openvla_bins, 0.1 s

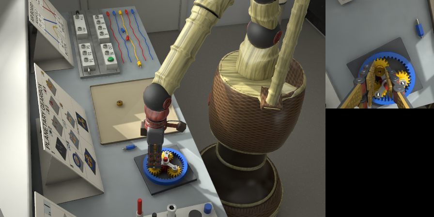R -28 172 1309, -5 74 67, 1 -67 74, 22. Base. Camera 1085, 4 -74 -67

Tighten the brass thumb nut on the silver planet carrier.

128 128 128 126 161 158 0 128 128 128
